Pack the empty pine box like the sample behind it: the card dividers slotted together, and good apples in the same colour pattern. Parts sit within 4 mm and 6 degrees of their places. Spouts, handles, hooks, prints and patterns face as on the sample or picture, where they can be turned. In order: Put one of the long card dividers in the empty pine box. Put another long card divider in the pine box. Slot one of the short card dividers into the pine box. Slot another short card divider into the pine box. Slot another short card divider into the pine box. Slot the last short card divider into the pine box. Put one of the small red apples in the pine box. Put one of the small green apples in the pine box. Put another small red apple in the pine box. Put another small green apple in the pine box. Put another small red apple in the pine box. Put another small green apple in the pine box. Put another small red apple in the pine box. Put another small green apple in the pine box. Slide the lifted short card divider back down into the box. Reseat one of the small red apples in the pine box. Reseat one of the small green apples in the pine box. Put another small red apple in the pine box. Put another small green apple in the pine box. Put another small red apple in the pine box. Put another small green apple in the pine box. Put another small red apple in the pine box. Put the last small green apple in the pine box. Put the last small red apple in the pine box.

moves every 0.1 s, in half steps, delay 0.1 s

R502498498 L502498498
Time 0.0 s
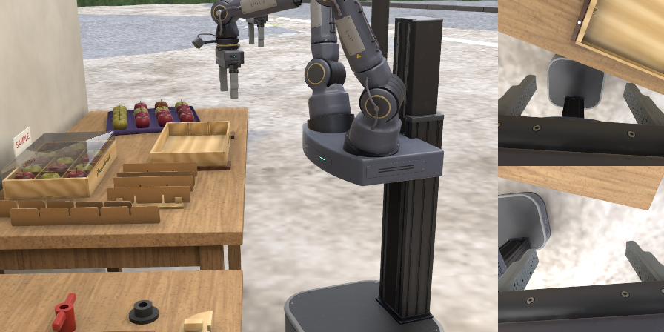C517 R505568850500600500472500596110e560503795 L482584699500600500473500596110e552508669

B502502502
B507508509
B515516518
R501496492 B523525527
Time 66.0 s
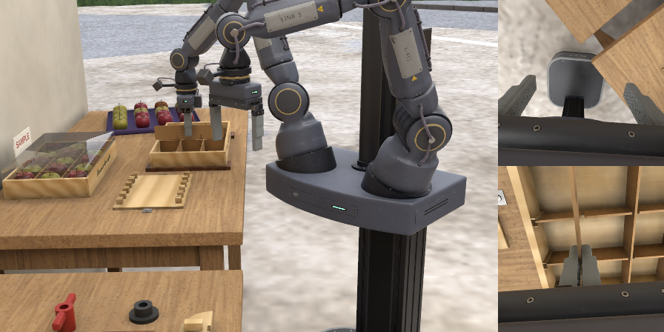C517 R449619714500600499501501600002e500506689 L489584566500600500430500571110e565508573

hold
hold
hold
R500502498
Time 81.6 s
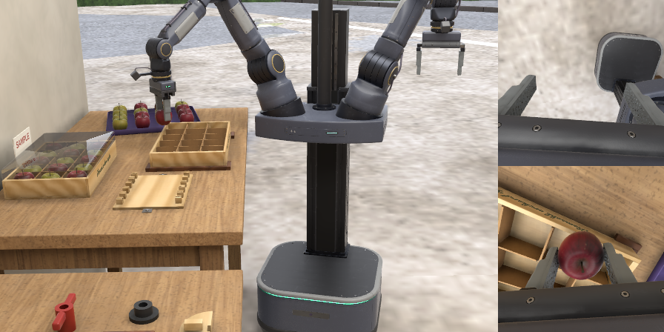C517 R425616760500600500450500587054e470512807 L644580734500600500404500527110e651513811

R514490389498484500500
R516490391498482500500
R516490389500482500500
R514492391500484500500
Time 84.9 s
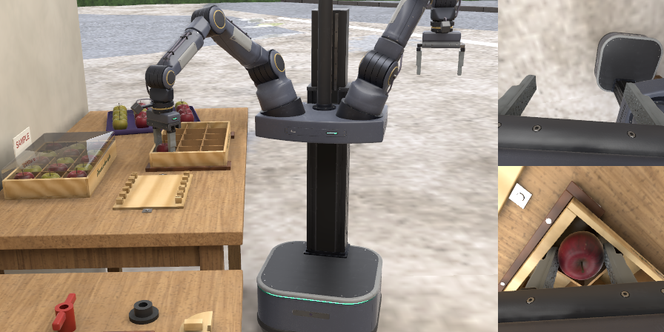C517 R432630706500600500430500572054e465538768 L645580734500600500404500527110e651513811

R502510502
R502510502500500500510
R502506502500500500503
hold
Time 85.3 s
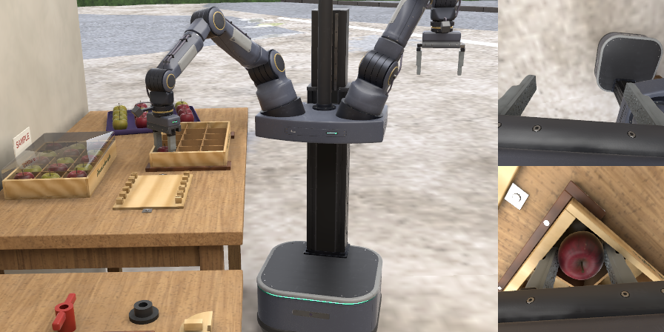C517 R432632706500600500430500572054e465539768 L645580734500600500404500527110e651513811

hold
hold
hold
hold
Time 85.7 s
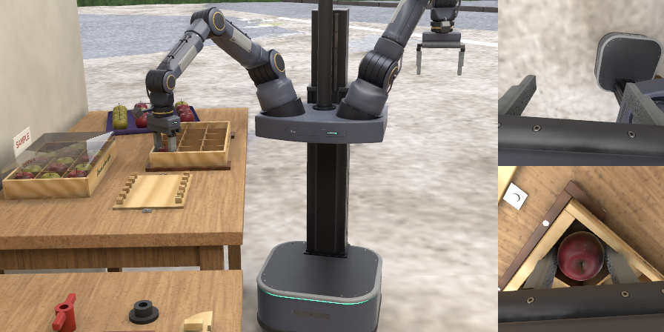C517 R432633706500600500430500572057e465539768 L645580734500600500404500527110e651513811

hold
R500476500
R500452502
R494434513
R487432528500502500500
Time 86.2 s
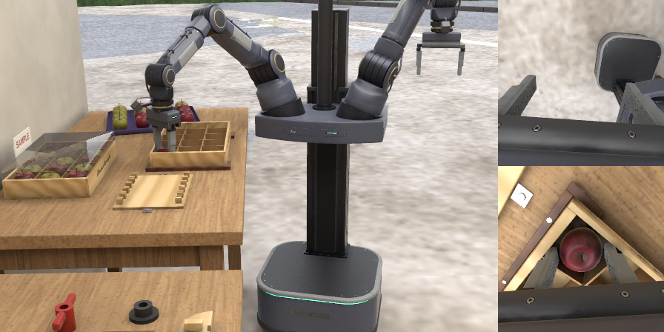C517 R432627706500600500430500572057e465537769 L645580733500600500404500527110e651513811

R473444554500512500500
R461462577500524500511
R455480588500532500500
R456488586500538500500
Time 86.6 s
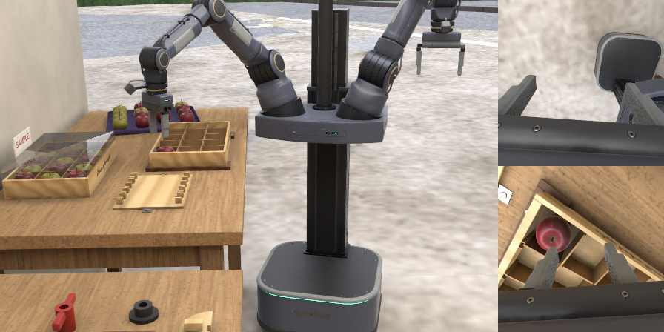C517 R425617718500600500439500579057e465530777 L645580734500600500404500527110e651513811

R458494584500540500500
R459496580500538500500
R458498582500538500500
R458498582500540500500
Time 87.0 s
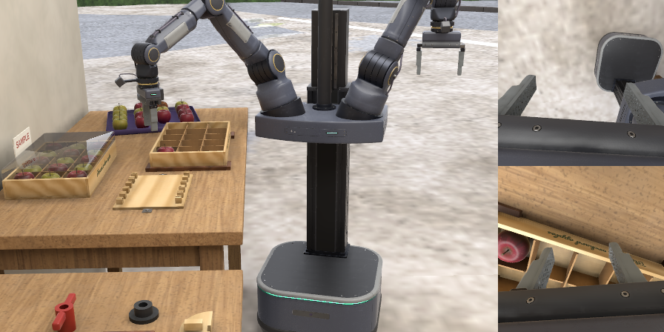C517 R416616734500600500462500593068e464524786 L645580734500600500404500527110e651513811

R458496582500540500500e490488539
R460496581500538500500
R458496584500538500500
R458496584500540500500
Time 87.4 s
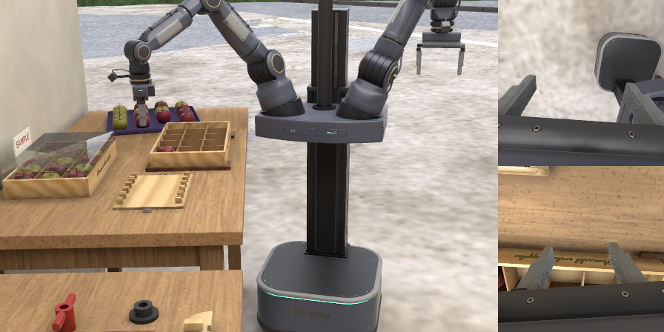C517 R409616749500600500486500599068e462522794 L644580734500600500404500527110e651512811

R458496584500540500500
R460496583500538500500
R458496582500538500500
R458496582500538500500
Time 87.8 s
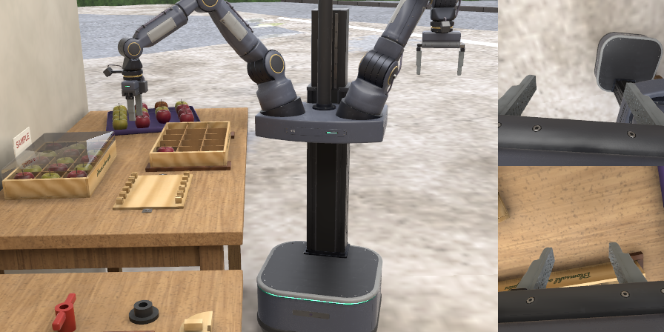C517 R400616766500600500514500599068e461521800 L644580734500600500404500527110e651512811

R458498584500540500500
R460496583500540500500
R460496581500538500500
R458496582500538500500
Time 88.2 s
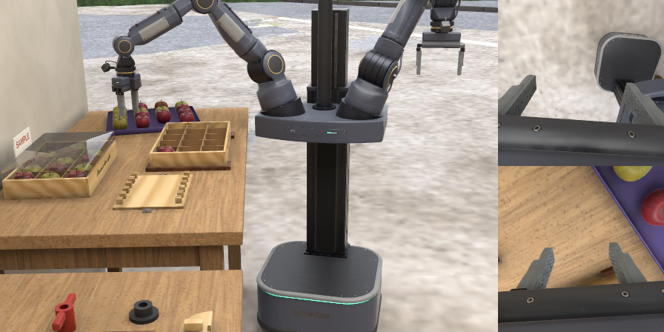C517 R392615782500600500541500591068e458522804 L644580734500600500404500527110e651512811

R458498582500540500500
R458502582502538500500
R461508579502530500500
R463514575500522500500
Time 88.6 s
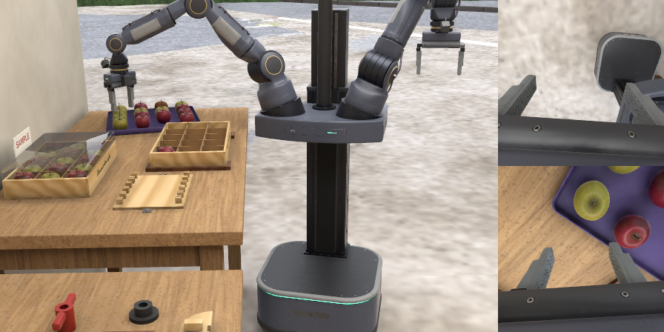C517 R383615799500600500564500577068e454525807 L644580734500600500404500527110e651512811

R473520556500512502500
R484524536
R494516513
R499506506500500500500
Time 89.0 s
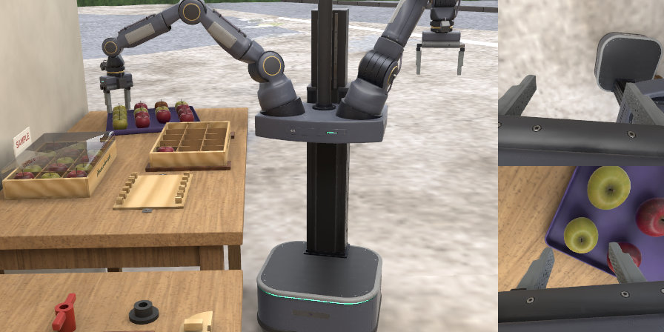C517 R377620811500600500572500570068e449530809 L644580734500600500404500527110e651512811

hold
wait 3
R502498498
R504498499
hold
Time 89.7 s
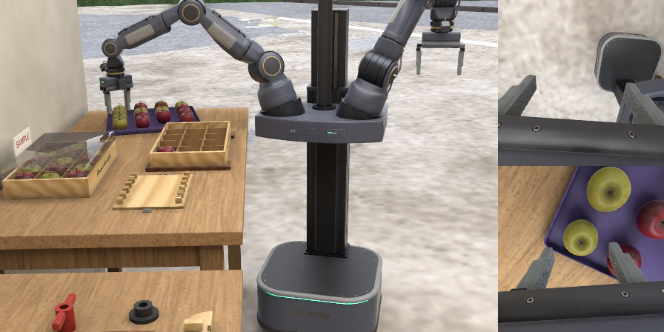C517 R377620811500600500572500570068e448531809 L644580734500600500404500527110e651512811

hold
hold
R500516500
R500534500
R500552500
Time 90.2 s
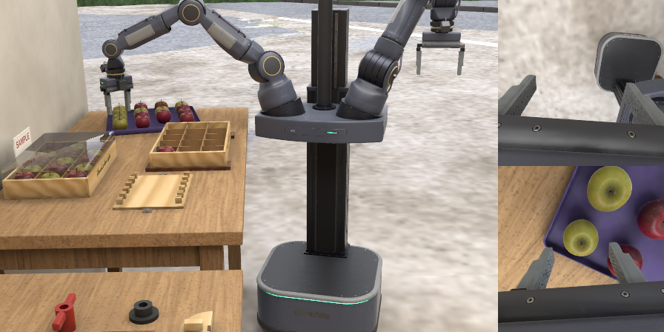C517 R377622811500600500572500570068e448531809 L644580734500600500404500527110e651512811

R500552502
R502546502
R502532500
R502516500
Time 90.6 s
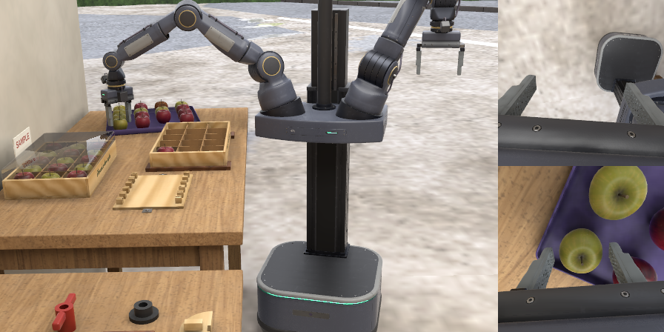C517 R376632811500600500572500570068e445535808 L644580734500600500404500527110e651512811

R502506500
hold
R502498500500500500480
hold
hold
